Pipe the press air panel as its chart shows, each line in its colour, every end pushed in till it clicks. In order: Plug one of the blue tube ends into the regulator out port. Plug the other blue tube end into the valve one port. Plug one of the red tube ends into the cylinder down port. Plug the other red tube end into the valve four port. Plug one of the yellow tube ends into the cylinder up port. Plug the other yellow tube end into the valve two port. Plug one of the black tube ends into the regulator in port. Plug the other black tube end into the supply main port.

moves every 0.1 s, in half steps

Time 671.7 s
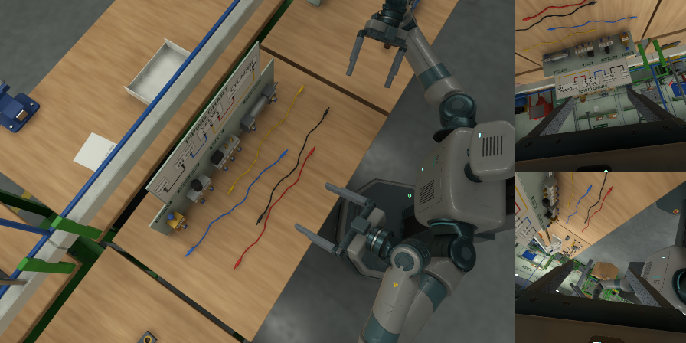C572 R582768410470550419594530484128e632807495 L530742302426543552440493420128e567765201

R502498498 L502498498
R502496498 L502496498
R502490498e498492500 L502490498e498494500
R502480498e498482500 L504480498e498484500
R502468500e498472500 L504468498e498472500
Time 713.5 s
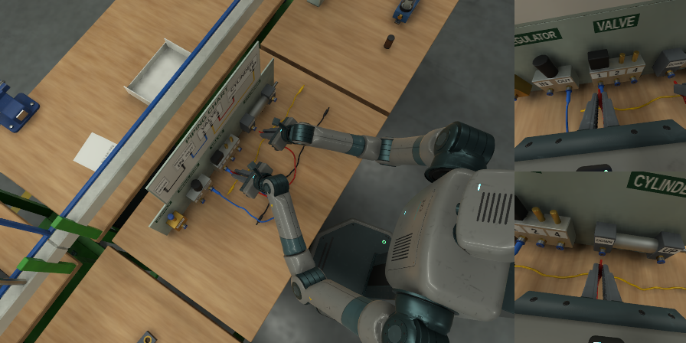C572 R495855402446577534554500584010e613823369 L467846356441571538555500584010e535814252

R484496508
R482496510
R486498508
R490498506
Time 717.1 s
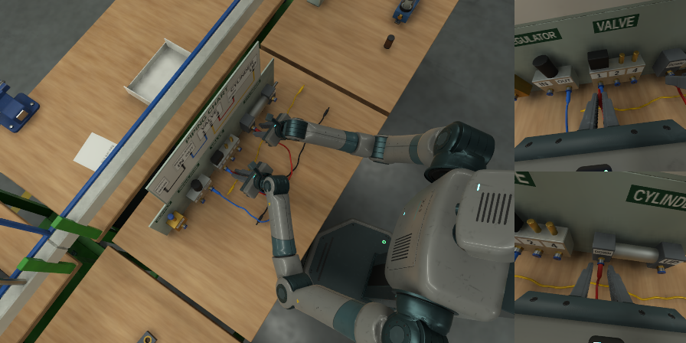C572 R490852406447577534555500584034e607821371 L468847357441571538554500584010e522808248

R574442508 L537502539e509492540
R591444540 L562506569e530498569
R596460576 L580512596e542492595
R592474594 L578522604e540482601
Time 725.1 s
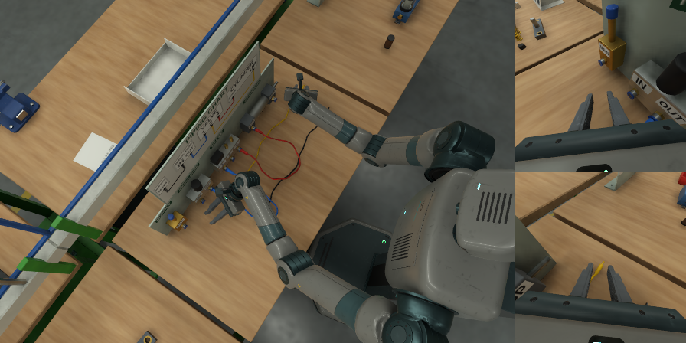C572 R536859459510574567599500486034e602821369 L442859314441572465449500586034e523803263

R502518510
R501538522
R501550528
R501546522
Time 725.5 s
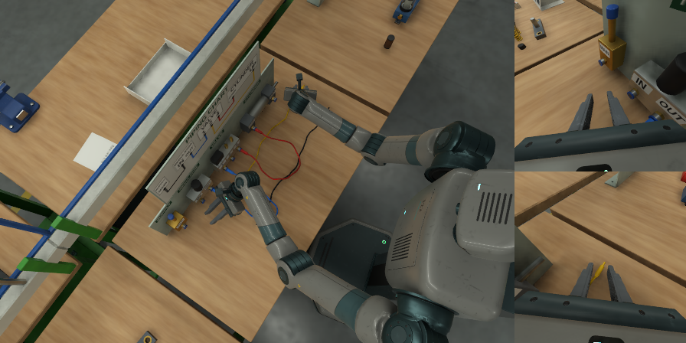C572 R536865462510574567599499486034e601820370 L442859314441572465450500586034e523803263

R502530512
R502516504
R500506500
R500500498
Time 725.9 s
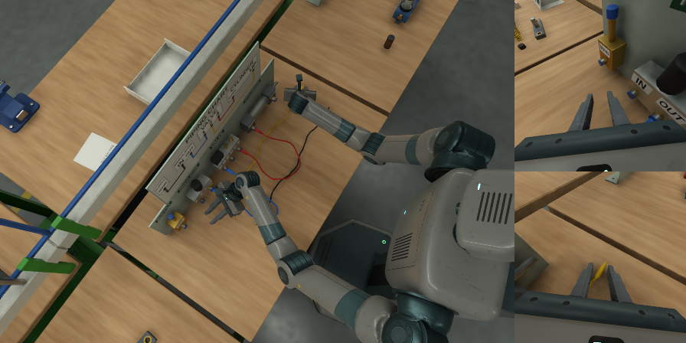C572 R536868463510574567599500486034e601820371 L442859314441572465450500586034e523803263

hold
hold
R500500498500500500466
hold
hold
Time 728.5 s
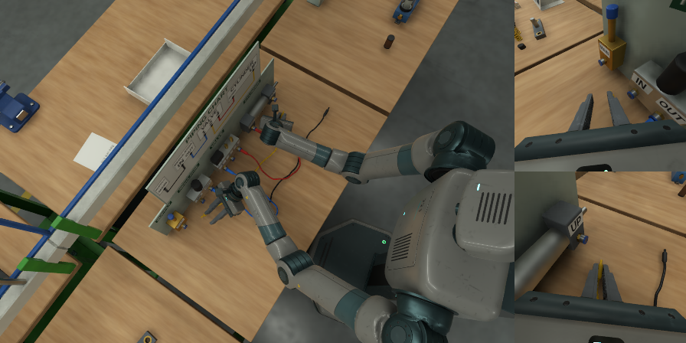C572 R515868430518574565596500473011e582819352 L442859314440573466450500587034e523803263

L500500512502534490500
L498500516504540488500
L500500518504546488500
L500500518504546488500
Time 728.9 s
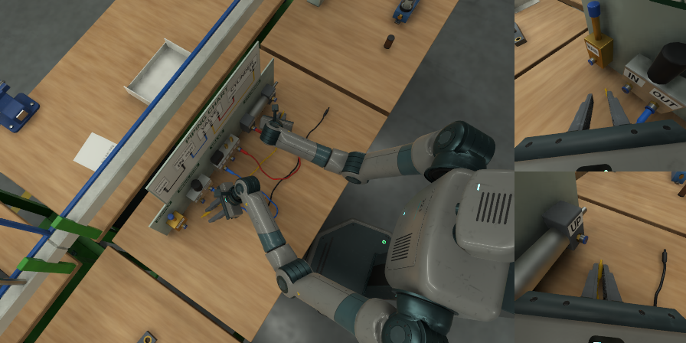C572 R515868430518574565596500473011e582819352 L442859317439577479469501595034e522805256

L500498520504548488500
L500498520504546486500
L500498516504540488500
L500498512502530490500
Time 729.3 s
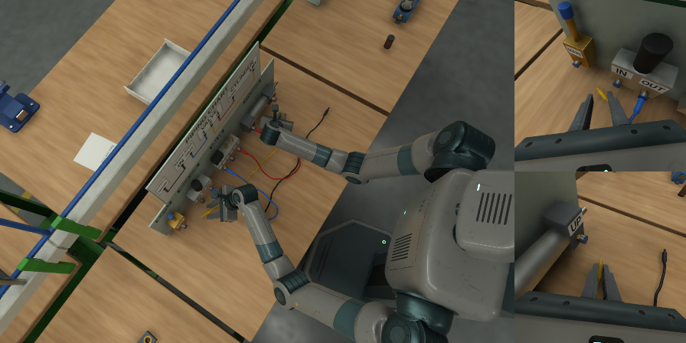C572 R515868430518574565596500473011e582819352 L441859320442581496495501600034e520807247

L502498508502518494500e484494482
L502498504
L502498500500504500500
hold
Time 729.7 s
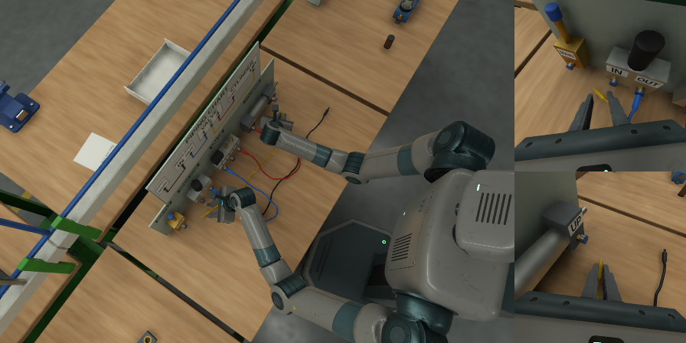C572 R515868430518574565596500473011e582819352 L441859322444583502503500600034e518806245

hold
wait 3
L500500498
hold
hold
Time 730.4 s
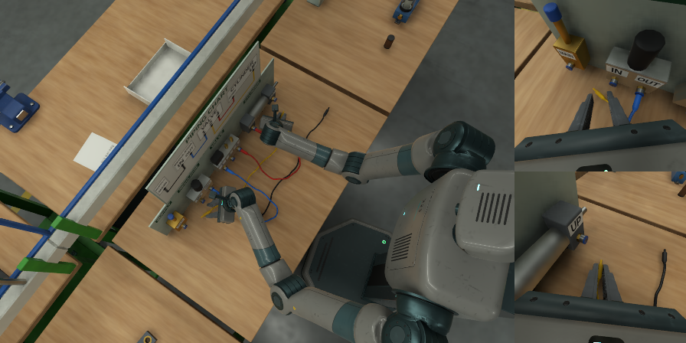C572 R515868430518574565596500473011e582819352 L441859322444583502503500600034e518806245

hold
L488520498
L476542497
L472552497
L478546497
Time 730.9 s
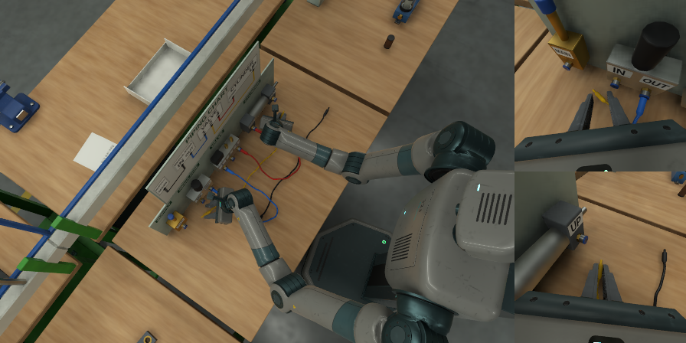C572 R515868430518574565596500474011e582819352 L438865322444583501503501600034e518806246

L488532498
L496520498
L500508498
hold
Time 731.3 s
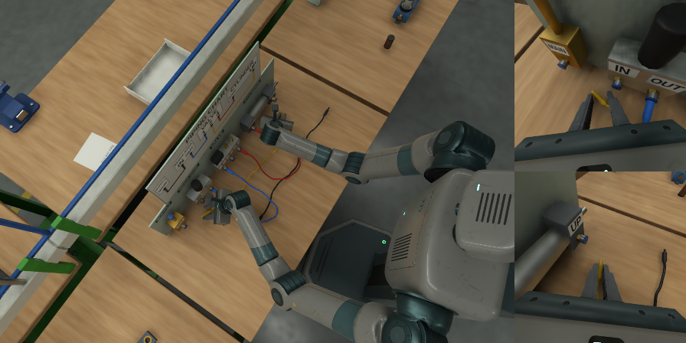C572 R515868430518574565596500473011e582819352 L436869321443582502503500600034e518805248

hold
R500498498
L502502498500500500467
hold
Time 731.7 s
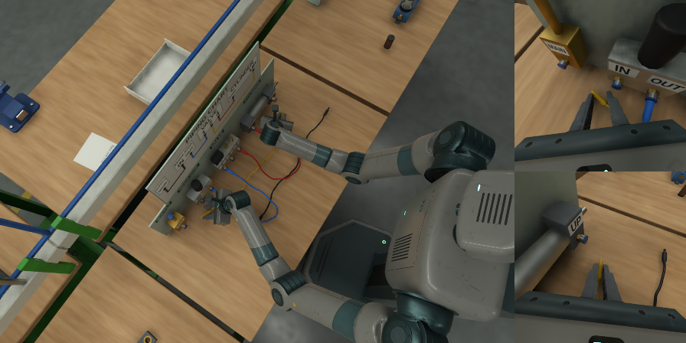C572 R515868430518574565596500473011e582819352 L436869322443582502503500600018e518805248

hold
L502506496500500498500
hold
hold
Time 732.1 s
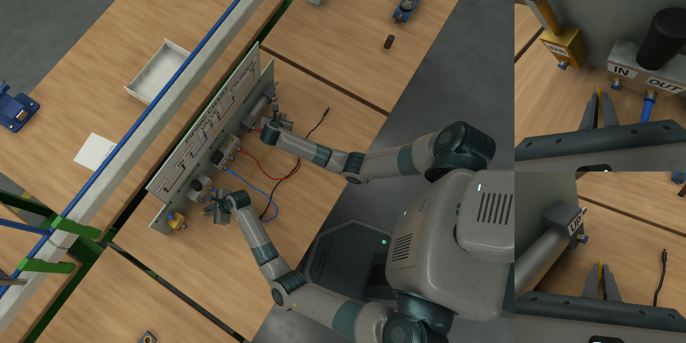C572 R515868430518574565596500473011e582819352 L436868322443582502503500600011e518805248

hold
hold
hold
L500498498500500500500
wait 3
L502498498
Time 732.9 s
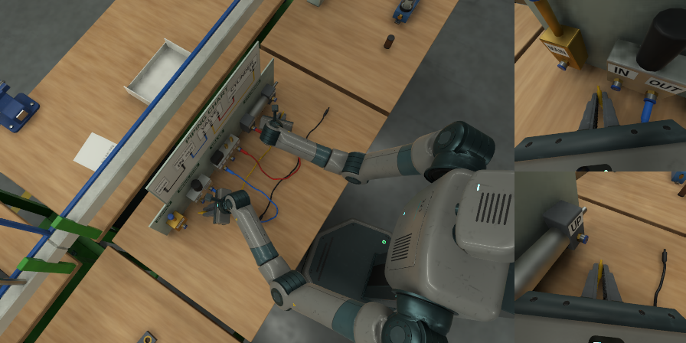C572 R515868430518574565596500473011e582819352 L436868322443582502503500600011e518805248

L502498498500500500510
L502498498500500500504
L502498498500500500495
L502498498500500500492
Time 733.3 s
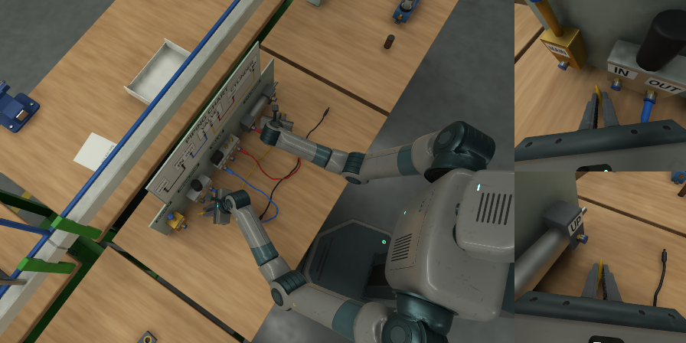C572 R515868430518574565596500473011e582819352 L436868322443582502503500600011e518805248

L502500498500500500495
L502500498500500500495
L502500498500500500495
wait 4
L502500498500500500510
L502500498500500500504
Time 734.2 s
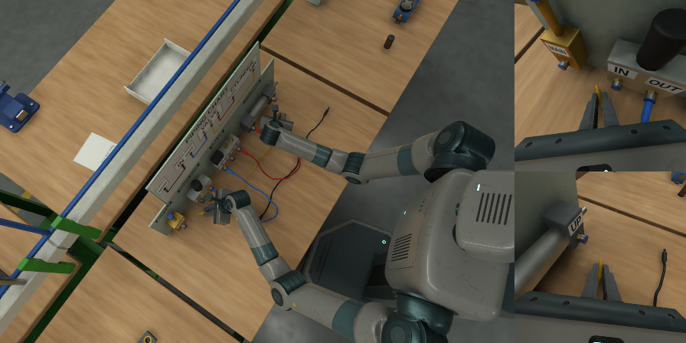C572 R515868430518574565596500473011e582819352 L436868322443582502503500600011e518805248

hold
hold
L502502498
L502510498
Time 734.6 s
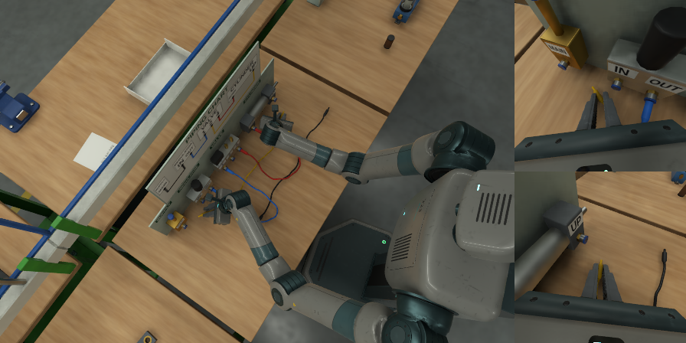C572 R515868430518574565596500473011e582819352 L436868322443582502503500600015e518805248

L502514496500500498500
L502514496
L502512496500500498492
L502510496500500498492
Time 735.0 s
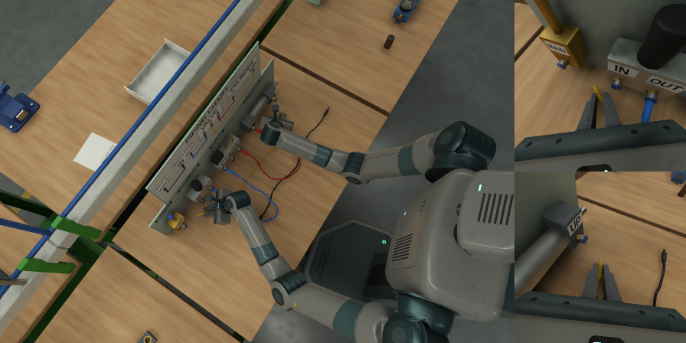C572 R515868430518574565596500473011e582819352 L436869322443582502503500600012e518805248

L502510494498500498494
L502510494498500498494
L502510494498500498494
hold
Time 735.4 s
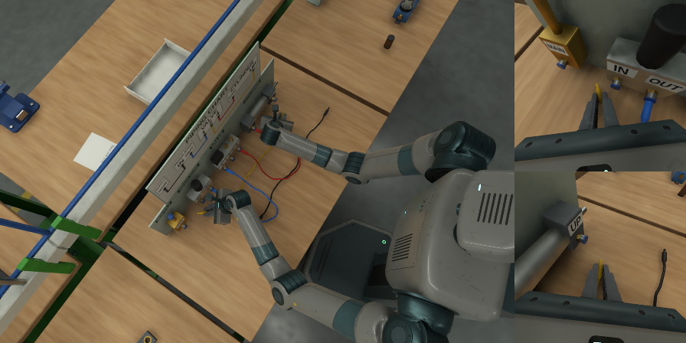C572 R515868430518574565596500473011e582819352 L436869322443582502503500600011e518805248

hold
hold
hold
hold
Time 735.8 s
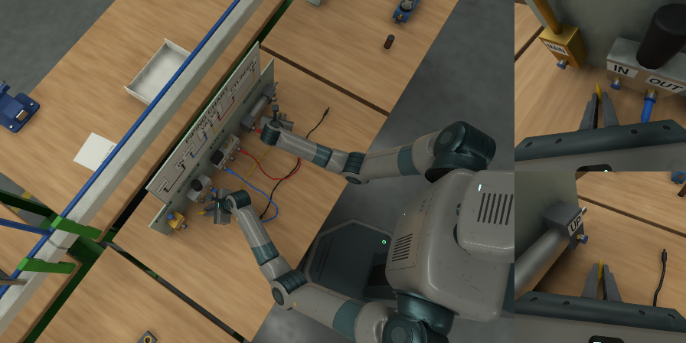C572 R515868430518574565596500473011e582819352 L436869322443582502503500600011e518805248

hold
hold
hold
R506470490500494500500 L512482492500504498500
R514444480500486500500 L528458487500506498500
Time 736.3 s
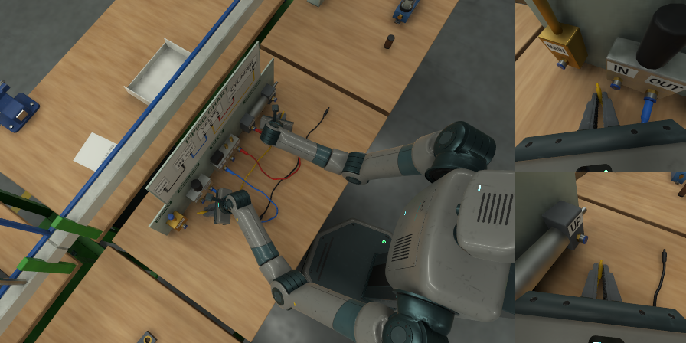C572 R515867429518574565597500474011e582819352 L437869322443582502503500600011e519806248

R539432461502474500500 L561440471500512500500
R565438444502464500500 L589438454500514502500e522534412
R586458430502458500500 L613456441500518502500
R594472426502458500500e653538474 L622472433500518500500
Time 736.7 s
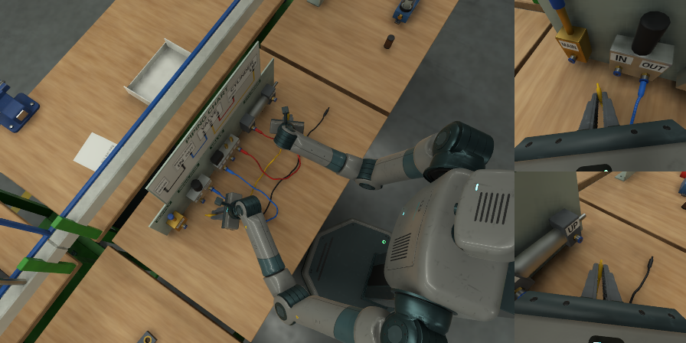C572 R523857422505574567600500492011e598825347 L448860316444582506511500599011e522811234

R594484424502458500500e659528476 L624484433498518500500
R594490426502458498500e662516482 L622490433498518500500
R592488428500456498500e664504486 L622488437498518500500
R588482432500454500500e662494498 L619482443500520500500
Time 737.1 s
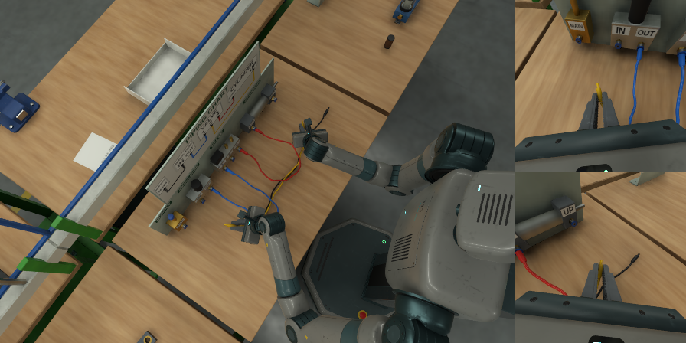C572 R538855410489573567599500516011e625829344 L468858305444582512521500598011e530817217

R575470446500454500500e648484517 L611468465500520500500
R557456463500452500500 L594454492500522500500
R526440491500452500500 L567438534500520500500
R498432516500452500500 L540428569498520500500
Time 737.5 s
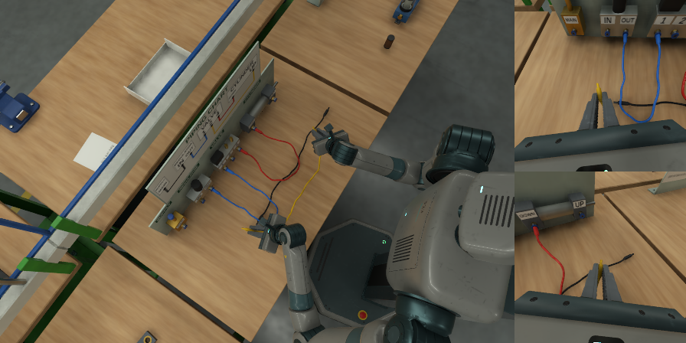C572 R549849402471573562591500542011e647826348 L485851302446582519533500595011e535818209

R471436539500454500500 L520432602498518500500
R457450555500458500500 L507444624498518500500e461484613
R446470565500462500500 L501466636500516500500e465480617
R442486569500466500500 L495484640502516500500
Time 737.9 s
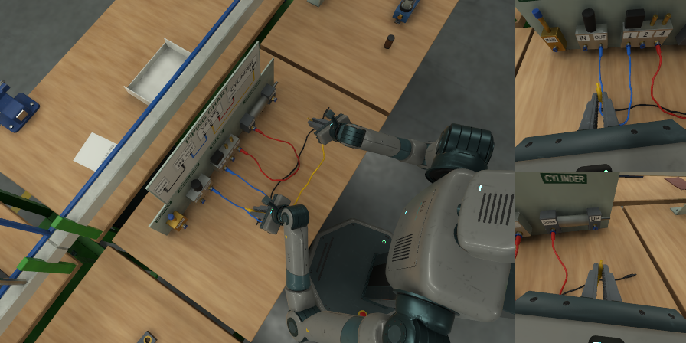C572 R543840410458573553578500562011e650821366 L487842321448582523542501591011e530816226

R440498569500470500500 L493498640502514500500
R438506569500472502500 L489506638502514500500
R436514569500474502500 L485514636502512500500
R434524568500474502500e476466577 L481524634502512500500
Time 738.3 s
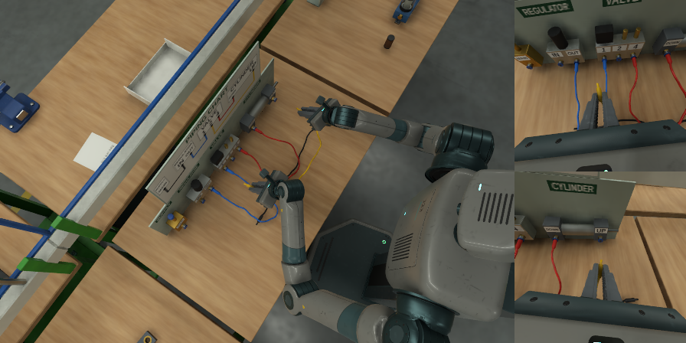C572 R532841422449573545567500575011e647816381 L485843344450582527548501587011e528812245

R430540568500474502500 L471540623502512500500
R428556564502478500500 L461554609502510500500
R439562551500482500500 L458560579502508500500e491468562
R451556533 L461554549
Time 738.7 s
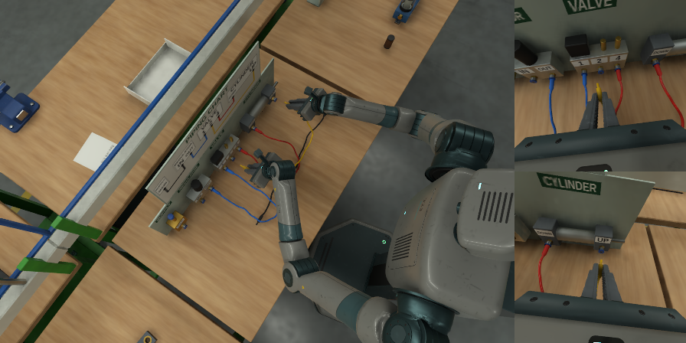C572 R521849433444573538556500583011e641812390 L479851364452583529553501585011e527807260

R472538515500494502500 L475538521
hold
L498504498
hold
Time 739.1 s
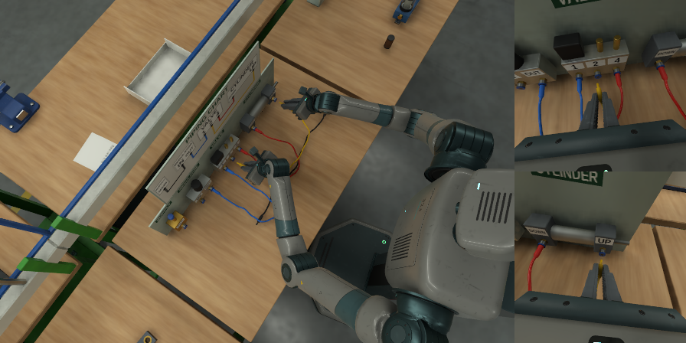C572 R517854436442573537554500584011e639812391 L476856367452582531554500584011e526805263

hold
hold
hold
hold
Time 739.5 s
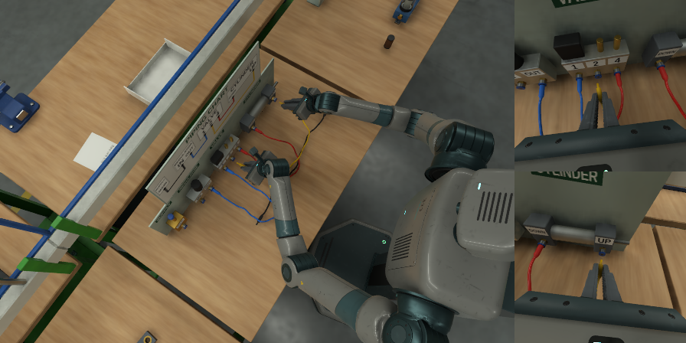C572 R517855436442573537554500584011e639812391 L476856367452582531554500584011e526805263

R500498496
hold
hold
R492498504
R484496510
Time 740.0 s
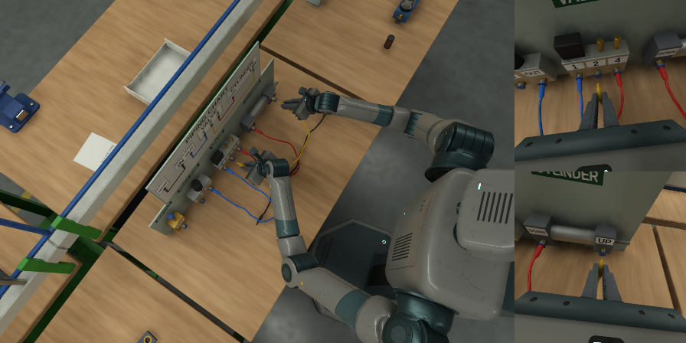C572 R516855436442573537554501584011e638812391 L476856367452582531554500584011e526805263

R482496512
R484498510
R488496506
R492496504
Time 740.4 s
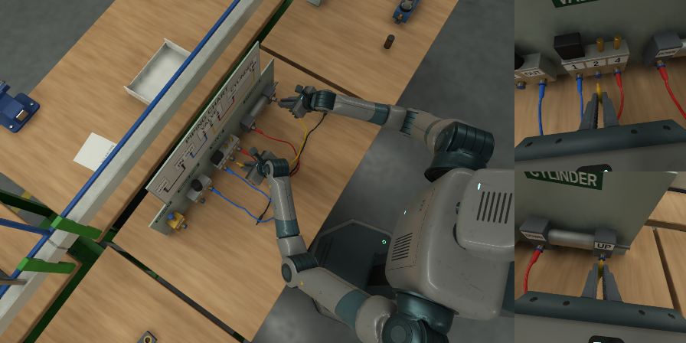C572 R513855438442573537554501584011e635812392 L476856367452582531554500584011e526805263

R494496502
R494498504
R490498504
R488498504
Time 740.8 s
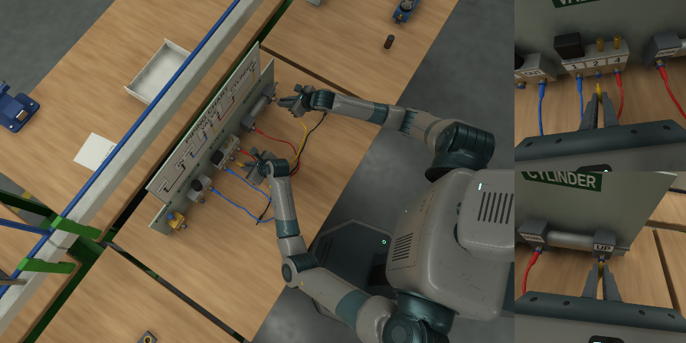C572 R513854438443573537555500584011e634812392 L476856367452582531554500584011e526805263

R486498508
R482498510
R480498510
R478496511
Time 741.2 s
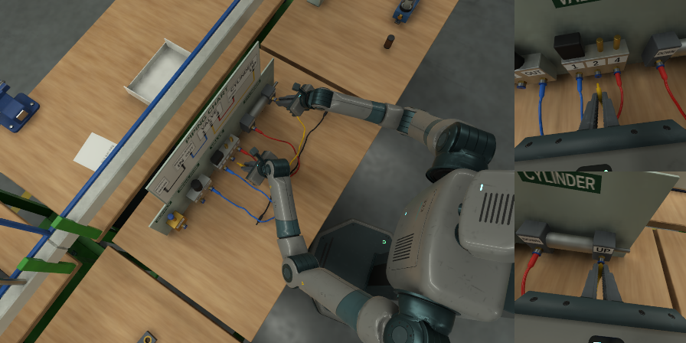C572 R511854439443574537554500584011e632811393 L476855366452582531554500584011e526805263

R476496513
R478498511
R480496512
R482496510
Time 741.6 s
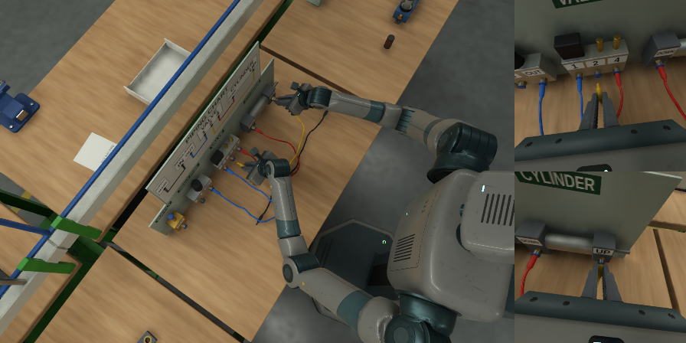C572 R511854440444575536554500584011e630811394 L476855366452582531554500584011e526805263

R492498502
R502498496
R504498494
hold
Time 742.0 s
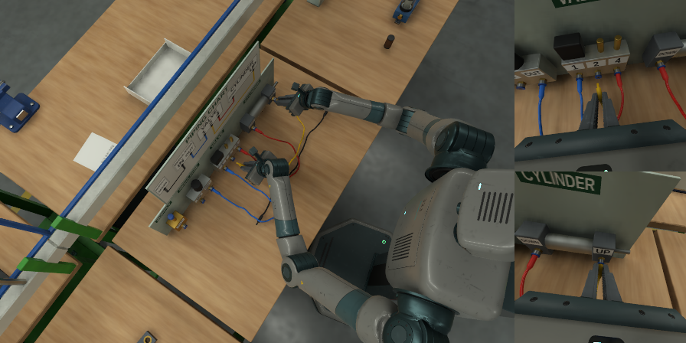C572 R511854440443573537555500584011e631811393 L475856367452582531554500584011e526805263

hold
hold
hold
hold
R500498496500498500523 L496494502
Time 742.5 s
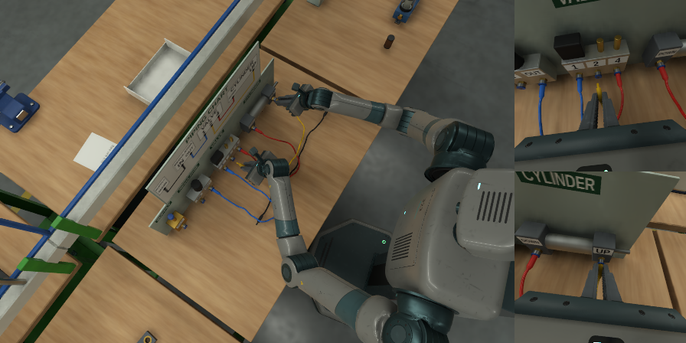C572 R511855440443573537555500584011e632811393 L476856367452582531554500584011e526805263

R498498496 L492492506
R498498498 L490492510
L490494508
L490496506
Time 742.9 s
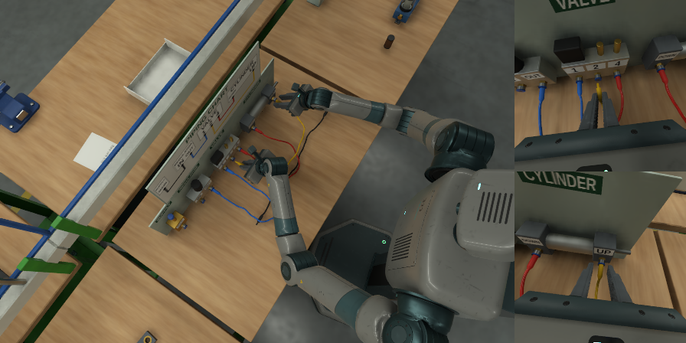C572 R510855440442573537554500584034e631811393 L474855368452582531554500584011e526804264

R502494496 L492496506
R508486492 L492496504
R518474486 L494496504
R531462479 L494496502
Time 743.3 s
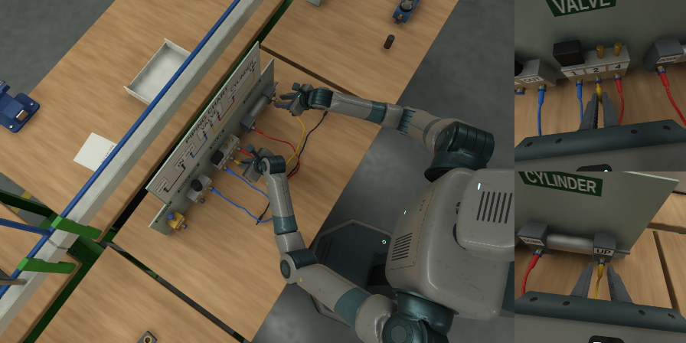C572 R511853439442573537554500584034e632811393 L473855369452582530554500584011e525803266

R539452475 L492496504
R537454475 L490496506
R531460479 L486496508
R518474486 L480496512
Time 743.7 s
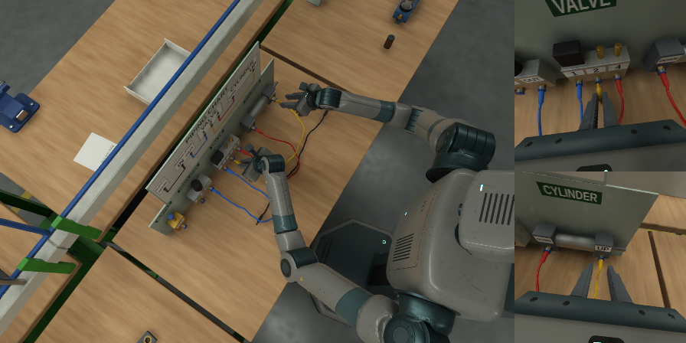C572 R517846435442573537554500584034e638810394 L473855369453583529554500584011e525802267

L474496513
L470496517504502504500
L464496519
R496502500 L459496523
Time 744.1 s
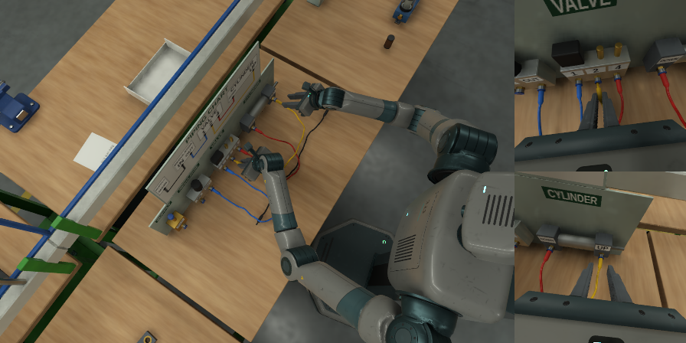C572 R519844434442573537554500584034e639810394 L473855369455585528554500584011e525800269

L459494523
L463494521
L472492519
L484492512
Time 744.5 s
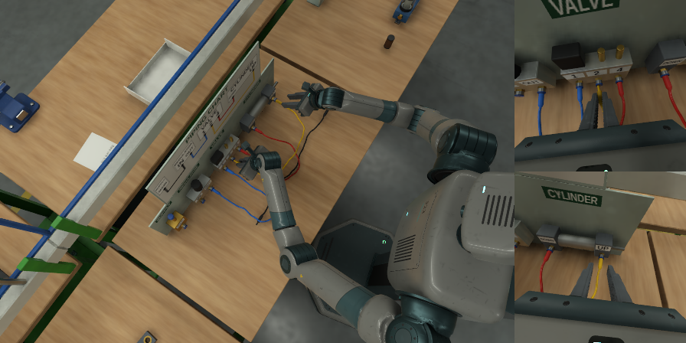C572 R519844434442573537554500584034e639810394 L471855370455585527553501585010e524799270

L494494504
L496494504
L496494504
hold
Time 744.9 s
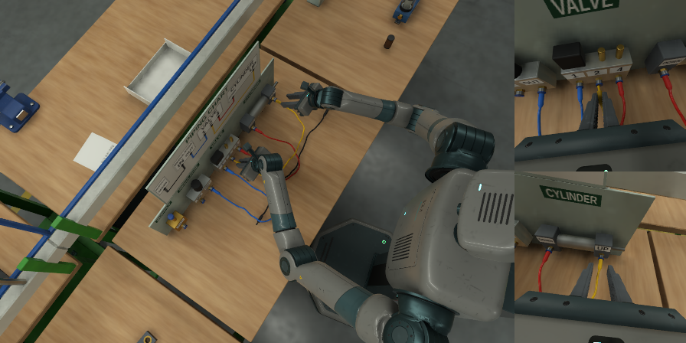C572 R518845435442573537554500584034e639810394 L471856370453583529554500584010e525801268

hold
hold
hold
hold
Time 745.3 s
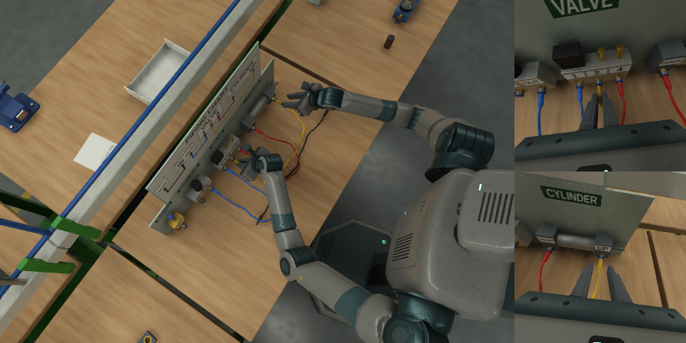C572 R518845435442573537554500584034e639810394 L471855370453583529554500584010e525801268

L506492498
L516492492
L524496483
L529498479
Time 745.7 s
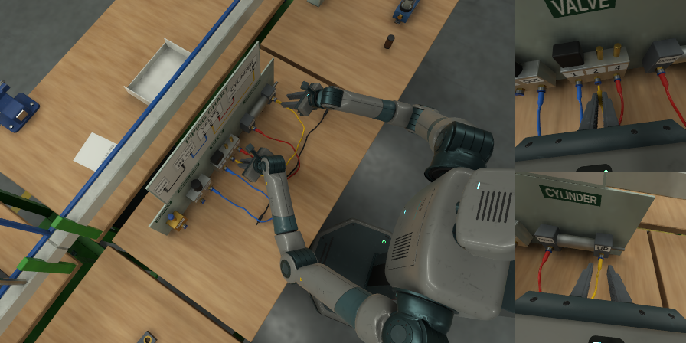C572 R518845435442573537554500584034e639810394 L473855369452582531554500584010e526803266

L520498484
hold
hold
R500498498
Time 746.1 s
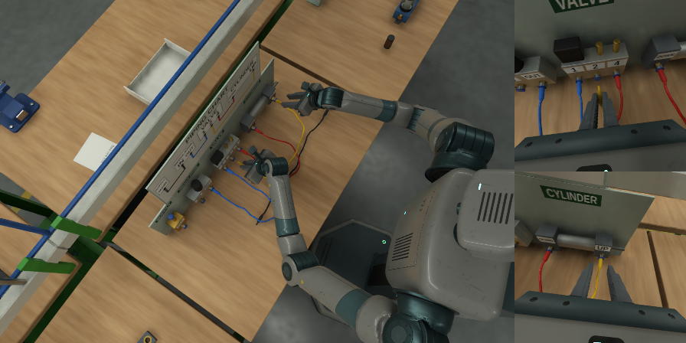C572 R518845435442573537554500584034e639810394 L475855368452582531554500584010e527805264

hold
hold
L496496498494502492500
L492496500488502484500
